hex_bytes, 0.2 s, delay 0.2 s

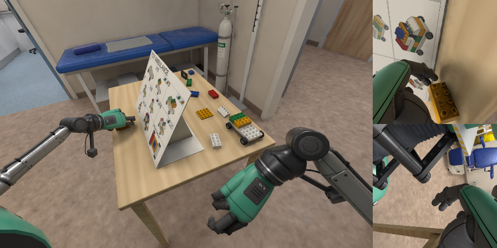R 63 402 144, -38 88 29, -60 0 -80, 76, tips 15 1 124, 24 92 125, 6 92 125, -10 40 66, -21 39 60. L -324 463 521, -25 70 66, -94 0 -35, 79, tips 15 0 125, 24 -94 126, 6 -94 126, -10 -40 66, -22 -39 59. Base. Head 20 32. Camera 490, -5 68 74, 100 7 0

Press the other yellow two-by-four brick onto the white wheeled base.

8008008008008008003538008008008008008008008008008008008008008008008008027F87FF77A7EF2BA800800800800800800800800800800800800800800800800800800800800
